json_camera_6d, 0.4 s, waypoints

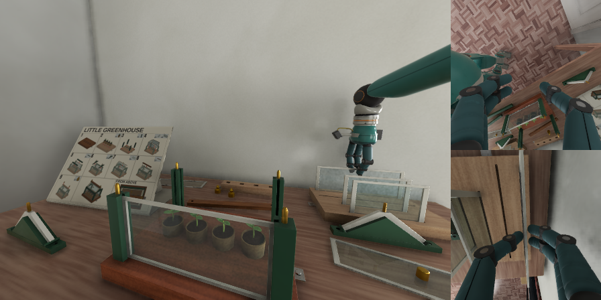R 445 65 504, 2 98 19, 29 -19 94, 7, tips 0 -13 146, 12 11 147, -12 11 147. L -314 -65 -5, 0 99 13, -60 -11 79, 45, tips 0 32 146, 12 -31 147, -12 -31 147. Base. Head -22 8. Camera 247, 0 -99 -14
{"right": {"position": [0.445, 0.065, 0.504], "rotation": [-0.958, -0.032, 0.286, 0.287, -0.186, 0.940], "gripper": 0.007, "thumb": [0.000, -0.013, 0.146], "index": [0.012, 0.011, 0.147], "middle": [-0.012, 0.011, 0.147]}, "left": {"position": [-0.314, -0.065, -0.005], "rotation": [-0.801, 0.080, -0.593, -0.598, -0.108, 0.794], "gripper": 0.045, "thumb": [0.000, 0.032, 0.146], "index": [0.012, -0.031, 0.147], "middle": [-0.012, -0.031, 0.147]}, "base": [0.000, 0.000, 0.000], "head": [-0.382, 0.140]}

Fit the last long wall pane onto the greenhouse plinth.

{"right": {"position": [0.445, 0.065, 0.504], "rotation": [-0.954, -0.039, 0.298, 0.300, -0.176, 0.938], "gripper": 0.000, "thumb": [0.000, 0.002, 0.139], "index": [0.012, -0.001, 0.142], "middle": [-0.012, -0.001, 0.142]}, "left": {"position": [-0.314, -0.065, -0.005], "rotation": [-0.801, 0.080, -0.593, -0.598, -0.108, 0.794], "gripper": 0.045, "thumb": [0.000, 0.032, 0.146], "index": [0.012, -0.031, 0.147], "middle": [-0.012, -0.031, 0.147]}, "base": [0.000, -0.001, 0.000], "head": [-0.382, 0.140]}
